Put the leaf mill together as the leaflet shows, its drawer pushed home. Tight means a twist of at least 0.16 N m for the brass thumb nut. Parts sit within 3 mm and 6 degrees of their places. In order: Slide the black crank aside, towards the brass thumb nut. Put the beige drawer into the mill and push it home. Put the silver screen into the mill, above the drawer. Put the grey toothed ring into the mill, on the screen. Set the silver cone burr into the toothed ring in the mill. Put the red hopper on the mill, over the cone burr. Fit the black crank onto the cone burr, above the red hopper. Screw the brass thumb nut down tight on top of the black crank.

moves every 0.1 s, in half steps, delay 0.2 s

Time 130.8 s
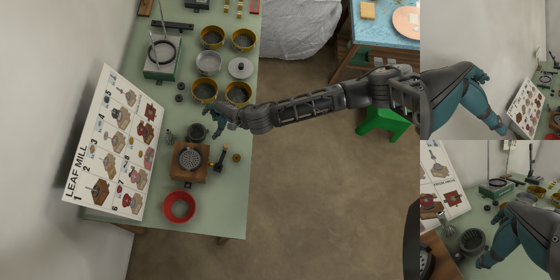C567 R505740362451585482464499593057t515498624i515596626m506544575r490540566e623669357 L449581247502595533569522431096t515512623i521394624m504394625r487393622e513604174

hold
hold
R485514495e482508495
R468524491
R454524487499500501500
R455522489
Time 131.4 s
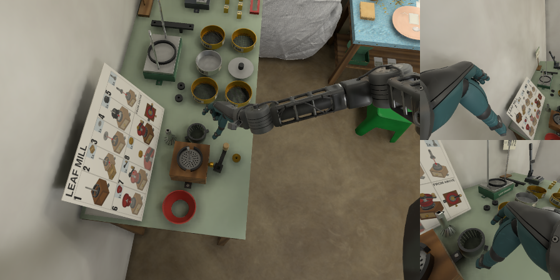C567 R504742361451585482464499593057t515498624i515596626m506544575r490540566e620671355 L449581247502595533569522431096t515512623i521394624m504394625r487393622e513604174

R468518491499500501500
R482516495
R495522497
R497524497
R499516499
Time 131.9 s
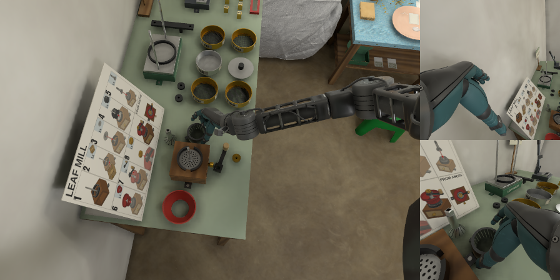C567 R495747359450585481464500593057t515498624i515596626m506544575r490540566e613676350 L449581247502595533569522431096t515512623i521394624m504394625r487393622e513604174

hold
hold
hold
Rt500505500i500495500
hold
Rt500505500i500496500
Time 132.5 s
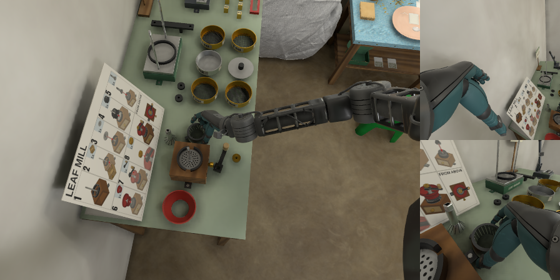C567 R495750358450585481464500593055t515499624i515595626m506544575r490540566e612677349 L449581247502595533569522431096t515512623i521394624m504394625r487393622e513604174

Rt500504500i500496500
Rt500505500i500495500
hold
Rt500504500i500496500
Rt500505500i500495500m500500499
Rt501518499i501482499m500500497r500501498
Rt502530496i502471496r500500497
Rt502533495i502468495m500500497r500500497
Rt502534494i503467494m500500497r500500497
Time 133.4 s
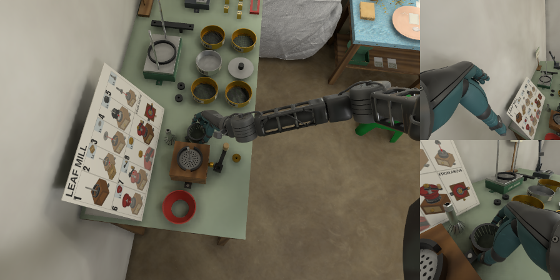C567 R495750358450585481464500593042t515508624i515585625m506544572r490540565e612677349 L449581247502595533569522431096t515512623i521394624m504394625r487393622e513604174

Rm500500497r500500497
Rm500500497r500500497
Rm500500497r500500497
R500496500
R500478500m500500497r500501497
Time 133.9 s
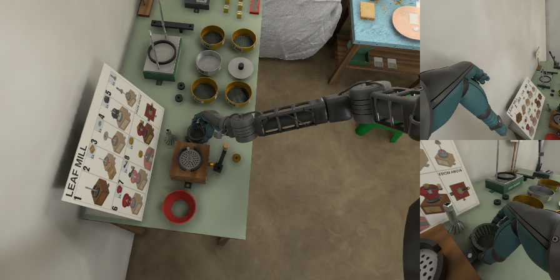C567 R495750358450585481464500593041t515508624i515585625m506544568r490540560e612677349 L449581247502595533569522431096t515512623i521394624m504394625r487393622e513604174

R499458499e506482522
R497456500500498500500t504533494m500500497
R497464500500496500500m500501498r500501499
R499472499500494500500
R499474501500490500500
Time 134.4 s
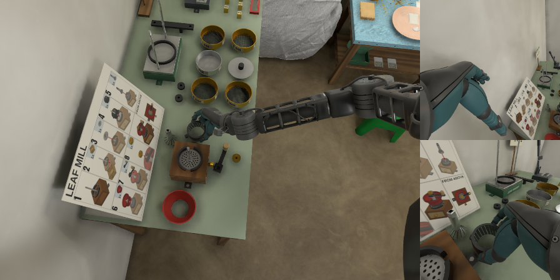C567 R495743358451585480463500593041t514508624i515585625m506544564r490541557e614673353 L449581247502595533569522431096t515512623i521394624m504394625r487393622e513604174

R499470501500480500500r500501499
R497460500500472500500
R496454498500466500500
R496450496500464500500
R496450496500464500500
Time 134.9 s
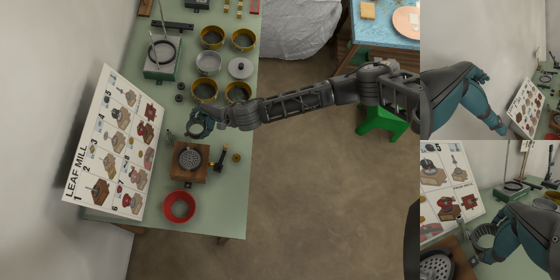C567 R494735358455585473448500585042t514508624i515585625m506545563r490543556e615663363 L449581247502595533569522431096t515512623i521394624m504394625r487393622e513604174

R495450494499464501500
R495452491499464501500
R495452488500464500500
R494452487500464500500
R494452487500464500500
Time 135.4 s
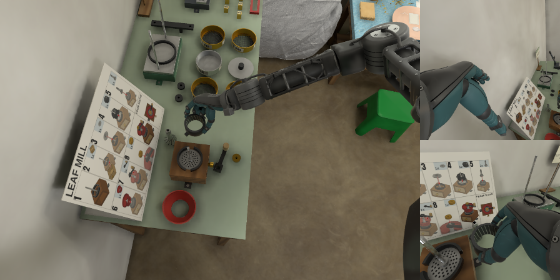C567 R494722355467585459422500563042t514508624i515585625m506545563r490543556e611644375 L449581247502595533569522431096t515512623i521394624m504394625r487393622e513604174

R494454487500464500500
R494456484500466500500
R493458480500466500500
R493462474500464500500
R491462468499462501500
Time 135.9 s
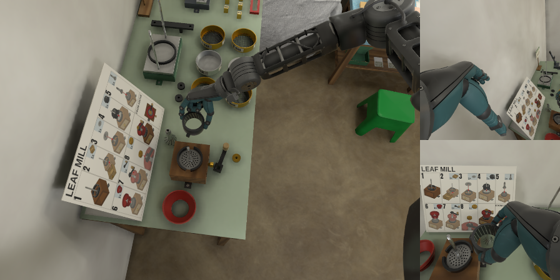C567 R493711350482585451406500534042t514508624i515585625m506545563r490543556e606632379 L449581247502595533569522431096t515512623i521394624m504394625r487393622e513604174

R489464464497462500500e480510496
R488470462500464500500
R488474460500464500500
R488486457500464500500t505533494
R488494457499466501500
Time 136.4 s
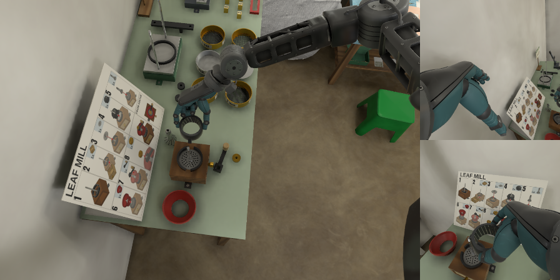C567 R491702341499585447400500501042t514508624i515585625m506545563r490543556e600635378 L449581247502595533569522431096t515512623i521394624m504394625r487393622e513604174

R491502465499472501500
R492510475500482500500
R494532481500492500500
R495554483
R498580489
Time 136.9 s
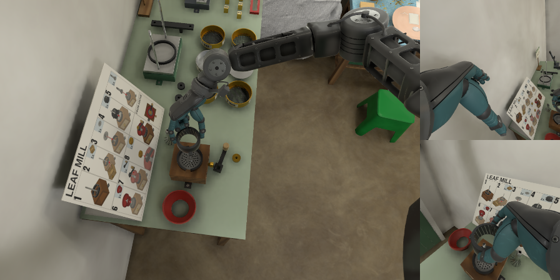C567 R489703332512585448403500476042t516508624i515585625m506545563r490543556e593643373 L449581247502595533569522431096t515512623i521394624m504394625r487393622e513604174

R499594496
R500586500501500499500
R499564501e486526481
R497534503
hold
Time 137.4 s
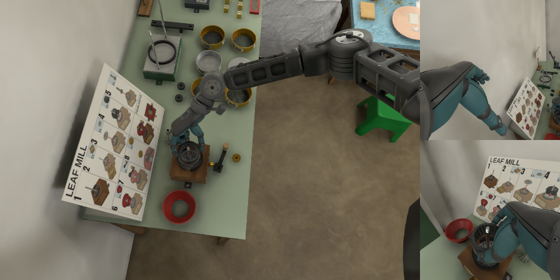C567 R489724330513585448403500476042t516508624i515585625m506545563r490543556e589654367 L449581247502595532569522431096t515512623i521394624m504394625r487393622e513604174

hold
Rt502533494
hold
hold
hold
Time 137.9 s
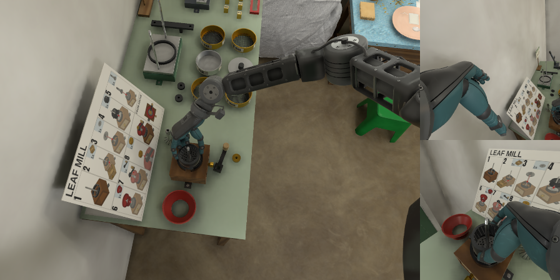C567 R489727330513585449403500476042t516508624i515585625m506545563r490543556e589654367 L449581247502595533569522431096t515512623i521394624m504394625r487393622e513604174

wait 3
R499500501
R500504503497498500500
R501506501
R500510500
R499510499
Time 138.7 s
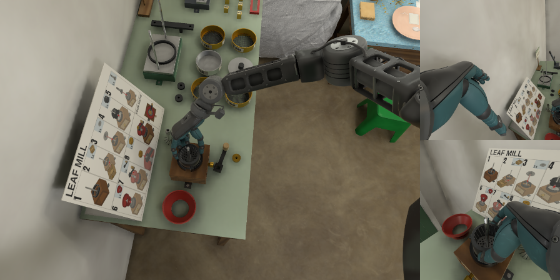C567 R489728330513584448403500475042t515508624i515585625m506545563r490543556e588655366 L449581247502595533569522431096t515512623i521394624m504394625r487393622e513604174

R499510501
R500508503
R501510501
R501498499
R501496499t499533494
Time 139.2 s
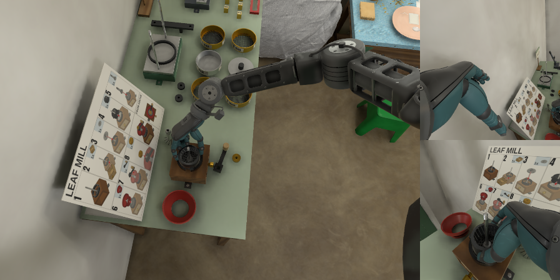C567 R488730330513584447403500475042t517508625i516585625m506545563r490543556e588656365 L449581247502595533569522431096t515512623i521394624m504394625r487393622e513604174

hold
hold
hold
hold
R501498501
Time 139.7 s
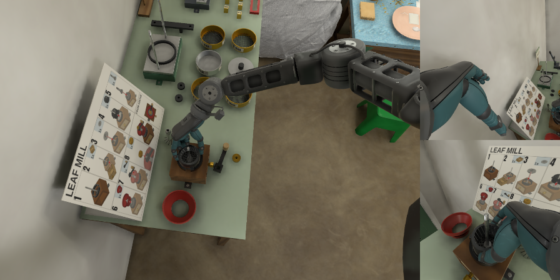C567 R489730330513584448403500475042t514509624i516586625m506545563r490543556e588656365 L449581247502595533569522431096t515512623i521394624m504394625r487393622e513604174

R501496501t504533494
R501496501501502499500
R500498500
R500502500
R500506500
R500508500
